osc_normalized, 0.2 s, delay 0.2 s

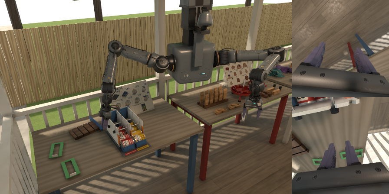R 132 -698 1018, 7 -22 -97, 96 29 1, 27. L 425 249 1098, 0 -1 -100, -54 -84 1, 74. Base. Camera 1455 -685 1872, -87 20 -44, 24 97 -4

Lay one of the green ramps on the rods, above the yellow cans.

[0.103, -0.347, 0.021, -0.127, -0.029, -0.002, 0.43, 0.000, 0.000, 0.000, 0.000, 0.000, 0.000, -0.58, 0.000, 0.000, 0.000]
